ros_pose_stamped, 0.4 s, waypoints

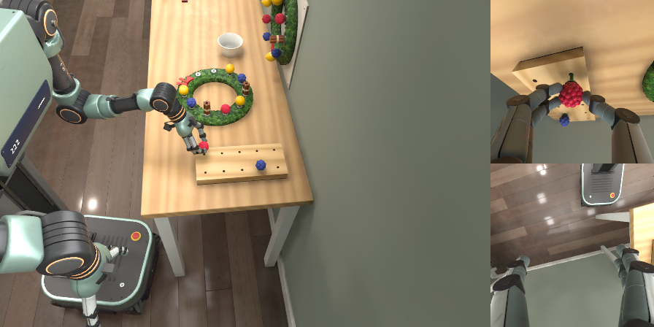R 397 -332 342, 0 0 -100, 0 100 0, 126, tips 0 -75 146, 12 74 147, -12 74 147. L 487 235 88, 49 -5 -87, 9 100 0, 28, tips 0 23 145, 12 -23 146, -12 -23 146. Base. Camera 641 -489 1048, 0 57 -82, 99 8 6
right_pose: {position: {x: 0.3969, y: -0.3318, z: 0.3417}, orientation: {x: 0.000, y: -1.000, z: -0.001, w: 0.001}}
right_gripper: {position: 0.1261}
right_thumb: {thumb_x: 0.0000, thumb_y: -0.0749, thumb_z: 0.1456}
right_index: {index_x: 0.0115, index_y: 0.0736, index_z: 0.1467}
right_middle: {middle_x: -0.0115, middle_y: 0.0736, middle_z: 0.1467}
left_pose: {position: {x: 0.4872, y: 0.2346, z: 0.0876}, orientation: {x: 0.045, y: 0.967, z: -0.013, w: 0.252}}
left_gripper: {position: 0.0283}
left_thumb: {thumb_x: 0.0000, thumb_y: 0.0225, thumb_z: 0.1448}
left_index: {index_x: 0.0115, index_y: -0.0225, index_z: 0.1465}
left_middle: {middle_x: -0.0115, middle_y: -0.0233, middle_z: 0.1462}
base: {forward: 0.0000, left: 0.0000, turn_left: 0.000}

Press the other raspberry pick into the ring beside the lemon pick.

right_pose: {position: {x: 0.3968, y: -0.3319, z: 0.3417}, orientation: {x: 0.000, y: -1.000, z: -0.001, w: 0.001}}
left_pose: {position: {x: 0.4872, y: 0.2344, z: 0.1106}, orientation: {x: 0.045, y: 0.967, z: -0.014, w: 0.252}}
left_gripper: {position: 0.0131}
left_thumb: {thumb_x: 0.0000, thumb_y: -0.0053, thumb_z: 0.1318}
left_index: {index_x: 0.0115, index_y: 0.0015, index_z: 0.1375}
left_middle: {middle_x: -0.0115, middle_y: -0.0011, middle_z: 0.1378}
base: {forward: 0.0001, left: -0.0001, turn_left: 0.000}
